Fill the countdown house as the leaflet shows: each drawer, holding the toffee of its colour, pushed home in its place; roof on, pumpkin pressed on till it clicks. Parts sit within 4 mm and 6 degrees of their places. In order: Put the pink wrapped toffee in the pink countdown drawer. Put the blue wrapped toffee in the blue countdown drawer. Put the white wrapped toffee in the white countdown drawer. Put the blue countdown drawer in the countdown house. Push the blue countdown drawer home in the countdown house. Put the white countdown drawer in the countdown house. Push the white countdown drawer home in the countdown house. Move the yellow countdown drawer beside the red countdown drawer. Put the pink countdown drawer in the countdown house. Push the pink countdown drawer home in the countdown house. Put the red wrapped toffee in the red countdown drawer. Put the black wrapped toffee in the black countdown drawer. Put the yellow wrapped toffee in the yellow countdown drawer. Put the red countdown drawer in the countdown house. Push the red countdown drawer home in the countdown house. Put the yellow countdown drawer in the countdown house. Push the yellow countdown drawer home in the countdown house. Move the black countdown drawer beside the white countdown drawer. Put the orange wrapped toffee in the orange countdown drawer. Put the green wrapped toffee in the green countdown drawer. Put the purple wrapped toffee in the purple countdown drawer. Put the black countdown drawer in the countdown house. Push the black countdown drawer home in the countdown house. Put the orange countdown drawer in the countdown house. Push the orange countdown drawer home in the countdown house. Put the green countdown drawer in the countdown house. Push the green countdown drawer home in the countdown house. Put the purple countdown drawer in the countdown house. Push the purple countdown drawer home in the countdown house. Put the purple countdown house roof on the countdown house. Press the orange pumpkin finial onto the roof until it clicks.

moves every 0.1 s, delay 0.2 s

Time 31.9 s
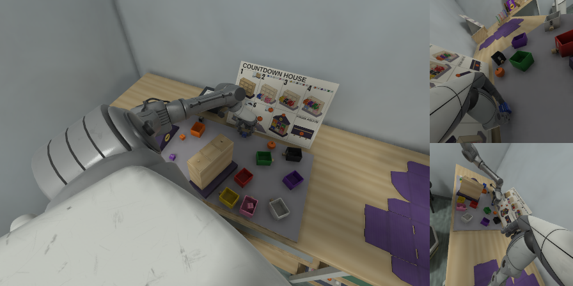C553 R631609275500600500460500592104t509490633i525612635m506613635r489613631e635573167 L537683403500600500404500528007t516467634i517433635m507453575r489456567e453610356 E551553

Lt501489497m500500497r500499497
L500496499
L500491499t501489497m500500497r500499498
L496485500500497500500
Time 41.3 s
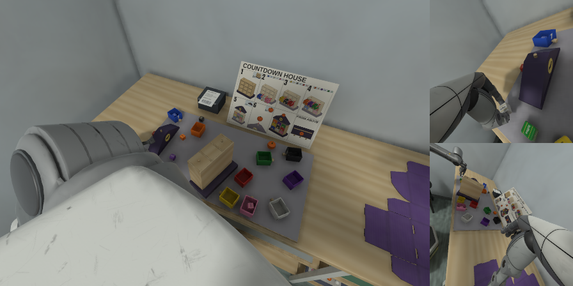C553 R632609276500600500460500592104t509490633i525612635m506613635r489613631e635573168 L418679372500600500551500414008t516468634i517434635m507452574r489456565e409627264 E551553

L550477514500526499500
L553478514500528499500t501489497m500500497r500499498
L553477513500528499500e484487539
L554477512500528499500m500499498r500498499
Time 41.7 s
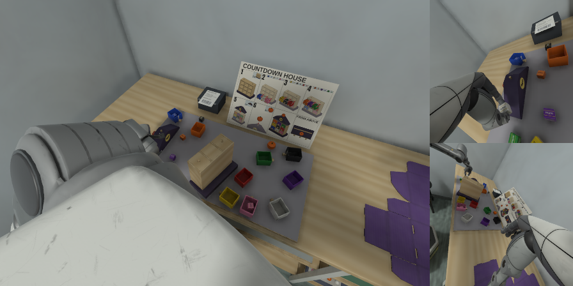C553 R632609276500600500460500592104t509490633i525612635m506613635r489613631e635573168 L436668377499600500523500403008t516467634i517434635m507452571r489455562e403624273 E551553

L555476509499529499500
L555475507499530499500
L554475505500531499500
L555474502500532498500
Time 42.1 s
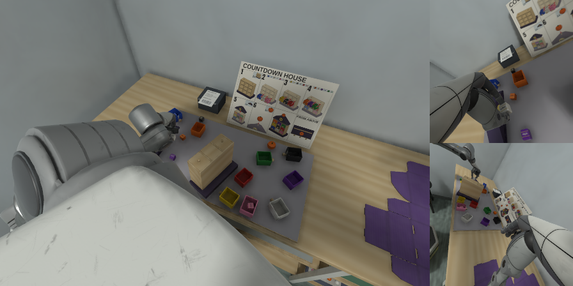C553 R632609276500600500460500592104t509490633i525612635m506613635r489613631e635573168 L457660382499600500485500401008t516467634i517434635m507452568r489454561e398618291 E551553

L554474498500532498500
L554473494500532499500
L553474489499533499500
L552476484499534499500
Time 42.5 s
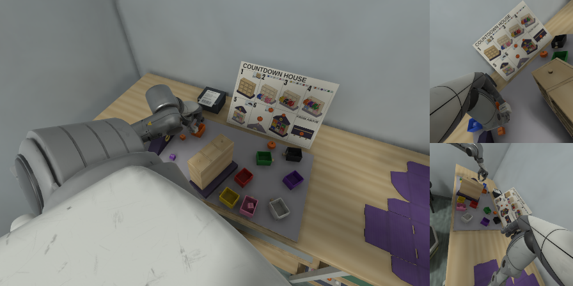C553 R632609276500600500460500592104t509490633i525612635m506613635r489613631e635573168 L484648383499600501437500422009t516467634i517434635m507451568r489453560e397609313 E551553

L552481478499535498500
L551488473499535498500
L548497469499535499500
L545505465499534499500e536499533
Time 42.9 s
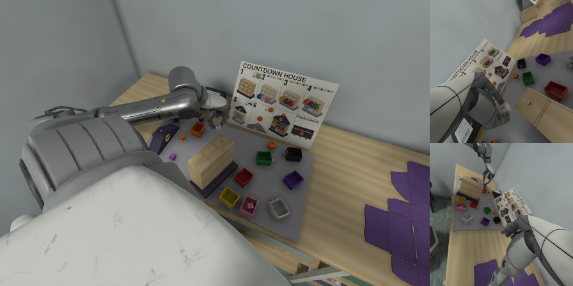C553 R632609276500600500460500592104t509490633i525612635m506613635r489613631e635573168 L507638376499600501407499463009t516467634i517434635m507451568r489453560e402597336 E551553

L542513462499533499500e539510525
L539519460499531499500
L536523458499530498500
L533525455499529498500
